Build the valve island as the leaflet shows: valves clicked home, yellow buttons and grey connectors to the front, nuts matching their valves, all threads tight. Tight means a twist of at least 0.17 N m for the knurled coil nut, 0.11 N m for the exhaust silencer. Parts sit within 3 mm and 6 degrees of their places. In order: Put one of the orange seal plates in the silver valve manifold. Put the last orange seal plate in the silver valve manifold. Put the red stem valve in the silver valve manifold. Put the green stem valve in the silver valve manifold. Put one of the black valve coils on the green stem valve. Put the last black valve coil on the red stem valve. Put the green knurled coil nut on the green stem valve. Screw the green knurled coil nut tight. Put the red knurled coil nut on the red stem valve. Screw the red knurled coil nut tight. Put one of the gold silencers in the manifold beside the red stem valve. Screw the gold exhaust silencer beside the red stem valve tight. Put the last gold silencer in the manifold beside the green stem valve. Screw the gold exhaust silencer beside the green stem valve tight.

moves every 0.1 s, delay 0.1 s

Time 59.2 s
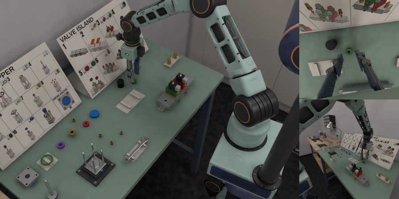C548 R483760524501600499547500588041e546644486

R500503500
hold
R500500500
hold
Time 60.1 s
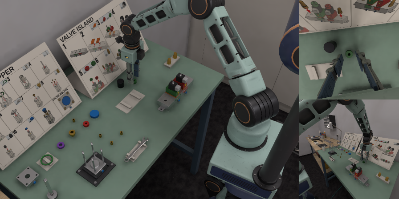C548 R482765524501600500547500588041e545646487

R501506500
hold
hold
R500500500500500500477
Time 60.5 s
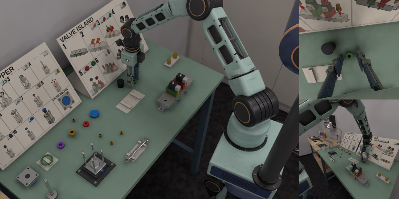C548 R482768524500600500547500588041e544647488

hold
hold
hold
hold
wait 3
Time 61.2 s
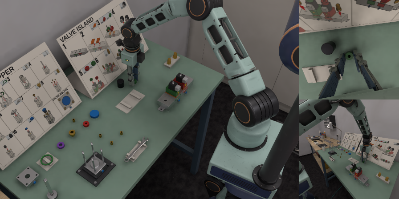C548 R482768524500600500547500588024e544647488

hold
hold
R500500500500500500492
hold
hold
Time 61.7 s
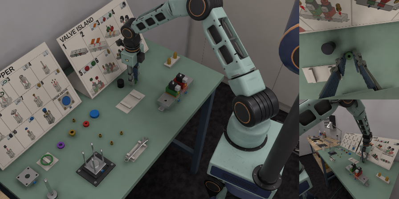C548 R482768524500600500547500588024e544647488

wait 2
R500494500
R501486499500497500500
R508477496500483500500
R515472491500468500500
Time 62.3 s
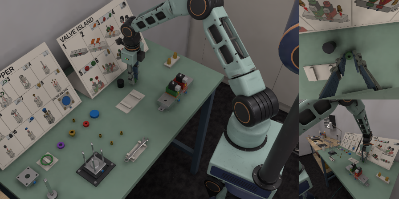C548 R482765524500600500545500589024e545645487

R523470487499456500500
R527472484499451499500
R529476484499449499500e537481495
R529479483499449499500e537484496
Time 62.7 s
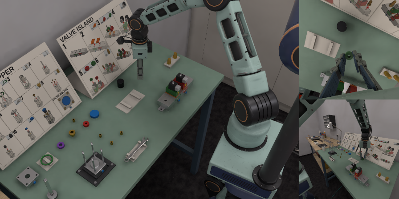C548 R492753518500600500486500599024e558635484

R529481483499449500500
R529481483499448500500
R531482482500447499500
R532484482500448499500
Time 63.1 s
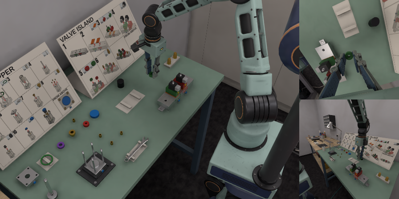C548 R506743510499600500414499552024e577626479

R533487481499450499500e536491489
R533490481499453499500e536494490
R528496484499462499500e529497492
R520503488499472499500
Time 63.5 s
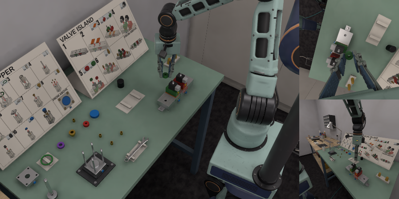C548 R519738503500600501401500489024e589623474

R510507494499484499500
R504508499499493500500
R502506500
R501503500500500500500
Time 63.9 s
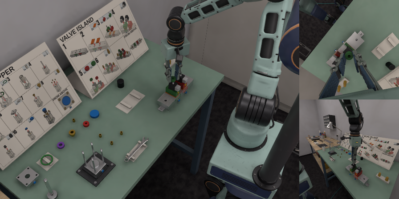C548 R525740500500600500408500461024e595623474

hold
hold
R501503502
R502505502500499500500
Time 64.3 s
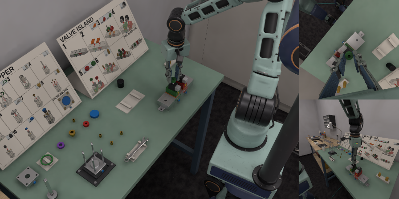C548 R525740500500600500408500461024e595624475

R501506502
R501507501
R500506500
R500505500
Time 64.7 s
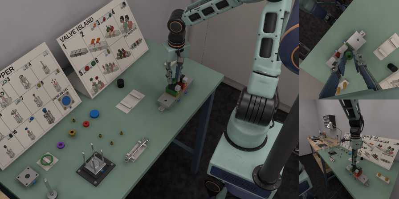C548 R525743501500600499408500460024e594625477

hold
hold
R500503501500515500500
R500503501500532500500
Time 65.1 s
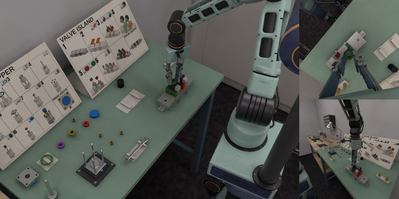C548 R525744500500600500408500460024e594625477

R500503500500545500500
R501503500500552500500
R501503500500556500500
R500503500500557500500e484492487
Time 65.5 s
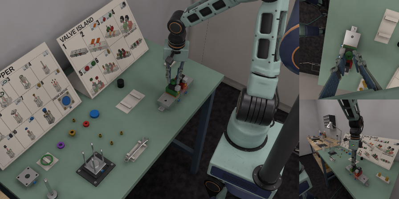C548 R525744500500600499402500520024e589620471

R500503500500557500500
R500503500500557500500
R500503500500557500500
R500502500500557500500
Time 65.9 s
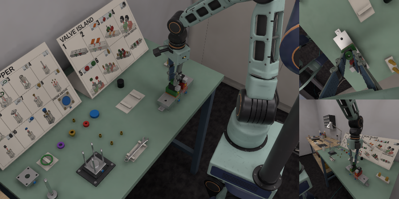C548 R526744500499600500451500587024e582617464

R500502500500557500500
R500502500499556500500
R500502500499557500500e492499496
R500502500500557500500
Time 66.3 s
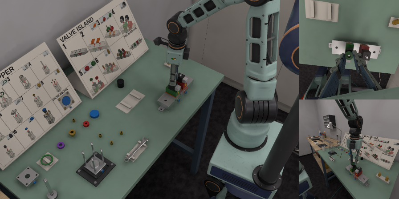C548 R525744500500600500543500590024e576615459

R500502500500556500500
R499502500500557500500
R499502500500557501500
R499502500500557501500
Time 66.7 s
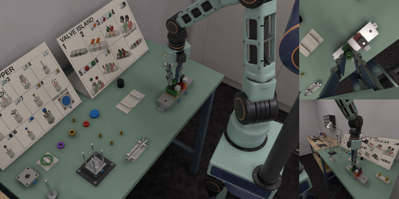C548 R525744500500600500593500537024e573614456

R499502500500557500500
R499502501500557500500
R500502501500557501500e495500498
R500502501500557501500
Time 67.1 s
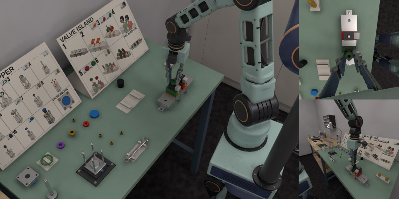C548 R525744500501600500589500454024e569613454

R500502501500557501500
R500502501500555500500
R500502501500549500500
R500502501500538500500
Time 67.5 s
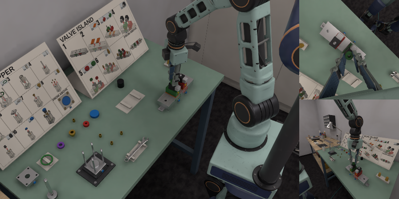C548 R525744500500600500525500403024e566613452

R500502500500523500500
hold
hold
hold
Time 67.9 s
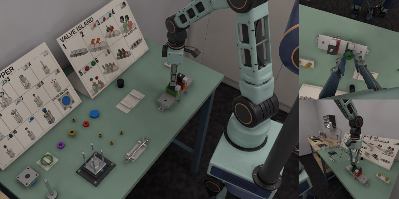C548 R525744500500600500489500401024e565613451

R500502500500500500515
R500502500500500500508
hold
hold
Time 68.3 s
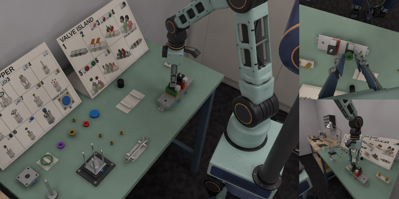C548 R525745500500600500489500401032e565613451

R500499500500492500500
R500498500500477500500
R500497500500463500500
R500497500500452500500e509500504
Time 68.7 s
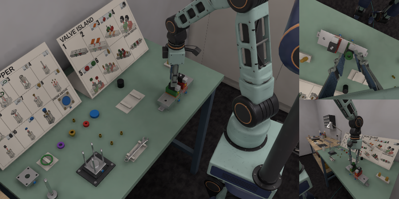C548 R525744500500600500521500402032e566613451

R500498500500446500500
R500499501500444500500
R500500500500443500500
R500500500500444499500
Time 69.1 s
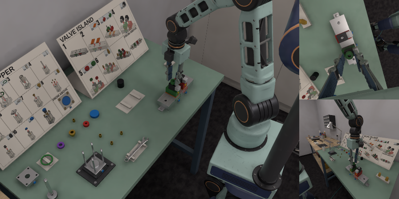C548 R525743500500600500580500441032e569613453

R500500500500444499500
R500500500499444500500e509501508
R500500500499444500500
R500500501500444500500
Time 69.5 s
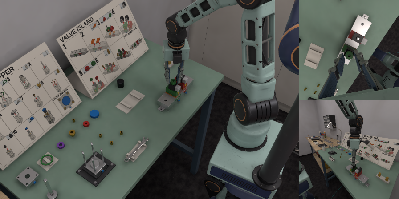C548 R525743500500600500598500522032e571614455

R500501500500444500500
R500501499500444500500
R500500500500444500500e511502509
R500500500500444500500
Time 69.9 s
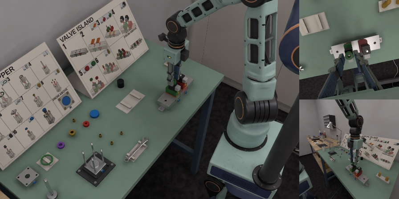C548 R525743500500600500539500592032e576614459

R501500500500444500500
R500500500500444500500
R500500500500444500500
R500500500500444500500e513506513
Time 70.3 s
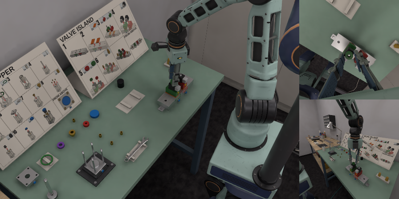C548 R525743500500600500456500590032e580616463

R500500500500444499500
R500500500500444500500
R500501500500444500500
R501502500500444500500e518512517
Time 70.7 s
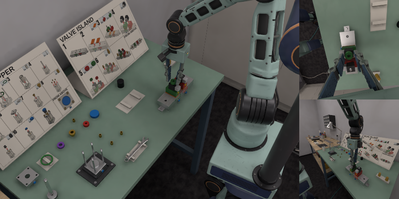C548 R525743500500600500403500526032e587619469

R500502500500448500500
R500501500500456500500
R499501499500470500487
R500501500500487500500
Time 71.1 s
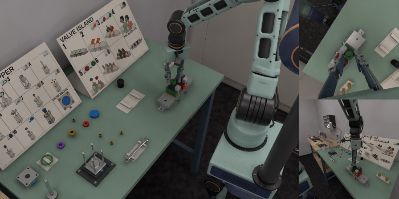C548 R525744500500600500406500466032e592623474

hold
R500500500
hold
hold
R500500500500508500492
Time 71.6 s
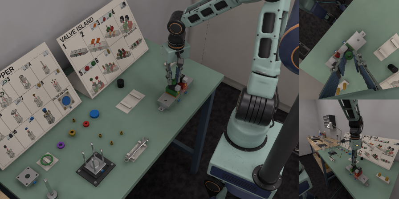C548 R525744500500600500408500460024e593623475

R500500500500523500500
R500500500500538500500
R500500500500548500500
R500500500500554500500
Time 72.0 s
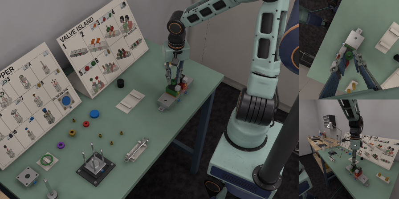C548 R525744500500600500400500501024e588620470

R500500500500556500500e486492487
R500500500500556500500
R500500500500556500500
R500500500500556500500
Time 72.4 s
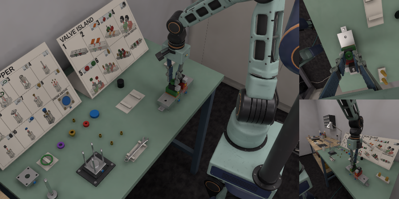C548 R525744500500600499434501575024e581617464

R500500500500556500500
R500500500500556500500
R500500500500556500500
R500500500500555499500e492498494
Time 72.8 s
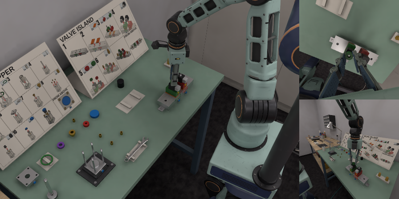C548 R525744500500600499504501600024e577615461

R500500500500556500500
R500500500500556500500
R500500500500556500500
R500500500500555500500
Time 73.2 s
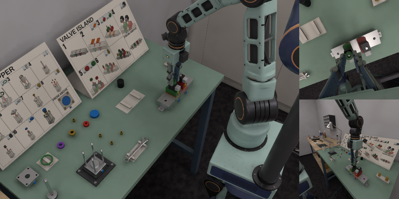C548 R525744500500600500577500563024e573614457

R500500500500556500500
R500500500500556500500
R500500500500556500500
R500500500500556500500e496499497
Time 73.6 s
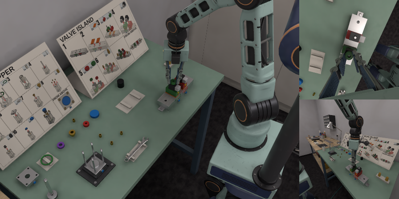C548 R525744500500600500599500484024e570614454

R500500500500556500500
R500500500500556500500
R500500500500556500500
R500500500500552500500
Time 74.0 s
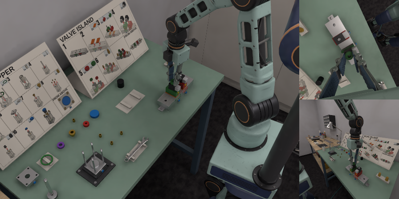C548 R525744500500600500553500415024e567613453

R500500500500543500500
R500500500500530500500
R500500500500514500500
hold
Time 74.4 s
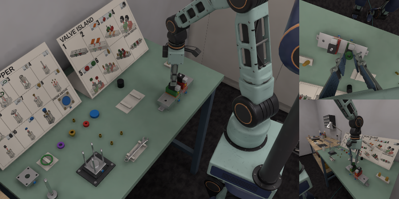C548 R525744500500600500490500401024e565613451

hold
R500500500500500500515
R500500500500500500508
hold
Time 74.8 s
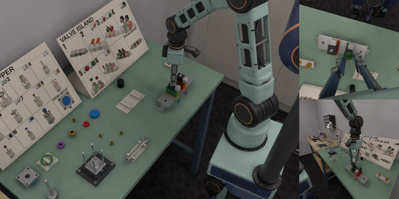C548 R525744500500600500488500401025e565613451

hold
R500500500500497500500
R500500500500485500500
R500499500500470500500
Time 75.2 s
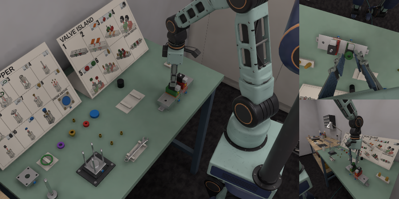C548 R525744500500600500493500400032e565613451

R500498500500456500500
R500498500500448500500e508500505
R500499500500445500500
R500500500500444500500
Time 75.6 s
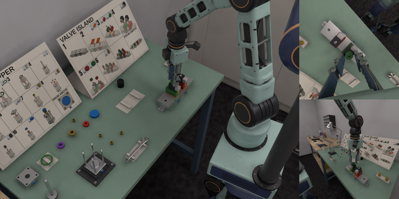C548 R525743500500600500558500418032e568613452

R500500500500444499500
R500500500500444499500
R500500500500444500500
R500500500500443500500e510502508
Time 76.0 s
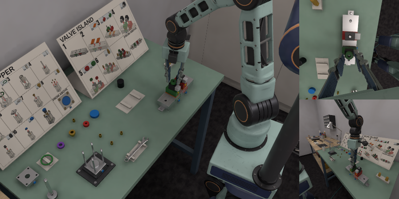C548 R525743500501600500599499489032e570613454

R500500500500444500500
R500500501499444500500
R500501500499443500500
R500500500500444500500
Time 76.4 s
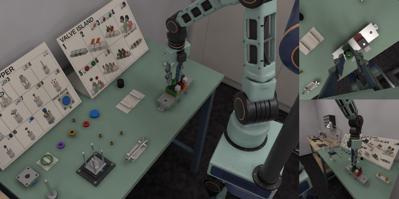C548 R525743500500600500580500560032e573614457

R500500500500444500500
R500500500500444500500
R500500500500444500500e512503510
R501500500500444500500
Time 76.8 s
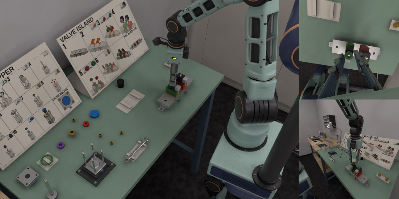C548 R525743501500600500508500600032e577615460

R501500500500444500500
R500501500500444500500
R500500500500443500500e514507513
R500500500500444500500
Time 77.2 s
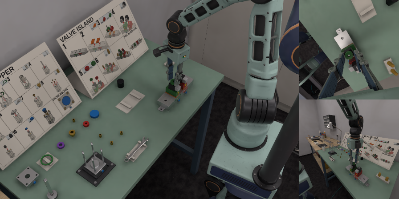C548 R525743500500600499423501563032e584617466

R500501500500444500500
R500502499500445500500
R500502500500453500500e516511516
R500501500500463500487
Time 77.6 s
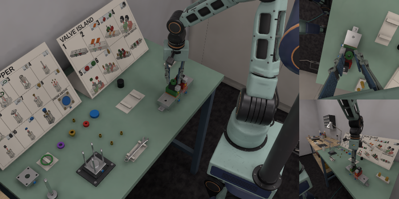C548 R525744500500600500401500486032e590622473

R499500500500479500500
R499500500500493500500
hold
R500500500500503500500
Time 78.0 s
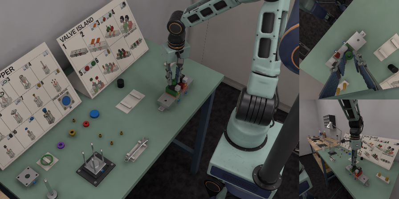C548 R525744500500600500408500460024e592623475

R500500500500516500492
R500501500500530500500
R500501500500543500500
R500501500500552500500
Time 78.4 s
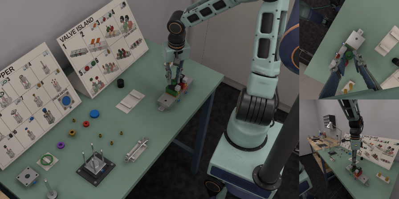C548 R525744500500600499402500482024e590621472

R500501500500556500500
R500501500500556500500
R500501500500556500500e487494488
R500501500500556499500
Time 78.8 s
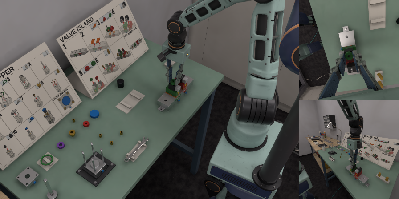C548 R525744500500600499427500568024e582617464

R500501500500556499500
R500501500500555500500
R500501500500556500500
R500501500500556500500
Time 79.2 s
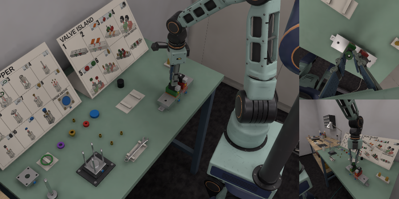C548 R525744500500600500492500600024e577615461

R500501500500556500500e492498495
R500501500500556500500
R500501500500555500500
R500501500500556500500
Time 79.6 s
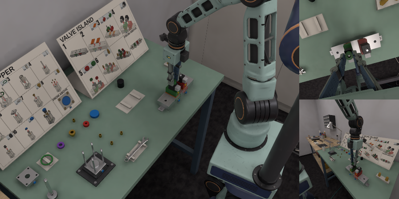C548 R525744500500600500577500564024e572614457

R500501500500557500500
R500501500500556500500
R500501500500556500500
R500501500500556500500e496500497
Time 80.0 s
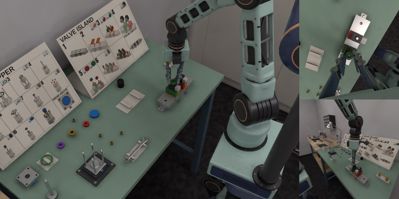C548 R525744500500600500600500495024e570613454

R500501500500556500500
R500501500500556501500
R500501500500556501500
R500501500500554500500
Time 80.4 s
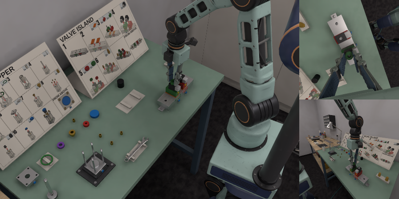C548 R525744500500600500553500415024e567613452

R500501500500548500500
R500501500500538500500
R500501500500521500500
R500501500500507500500
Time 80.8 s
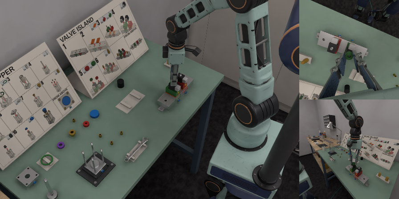C548 R525744500500600500495500400024e565613451

hold
hold
R500501500500499500515
R500501500500499500508
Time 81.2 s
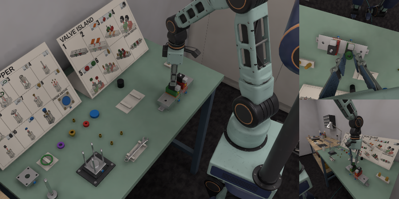C548 R525744500500600500488500401024e564613451

hold
hold
R500499500500492500500
R500498500500477500500
